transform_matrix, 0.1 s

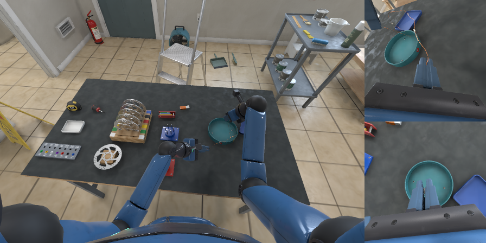R 628 -216 943, 40 25 -88, 53 -85 0, 8. L 466 -99 899, 34 -76 -55, -86 -2 -50, 2. Base. Camera 104 1 1611, 59 2 -81, 4 -100 0
right matrix: 0.747 0.534 0.395 0.628 0.471 -0.845 0.253 -0.216 0.469 -0.003 -0.883 0.943; gripper: 0.008
left matrix: -0.373 -0.863 0.340 0.466 -0.647 -0.021 -0.762 -0.099 0.665 -0.504 -0.551 0.899; gripper: 0.002
base: 0.000 0.000 0.000

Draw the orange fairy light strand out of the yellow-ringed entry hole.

right matrix: 0.745 0.534 0.400 0.628 0.470 -0.845 0.255 -0.215 0.474 -0.002 -0.880 0.946; gripper: 0.000
left matrix: -0.373 -0.863 0.340 0.466 -0.647 -0.021 -0.762 -0.098 0.665 -0.505 -0.551 0.899; gripper: 0.000
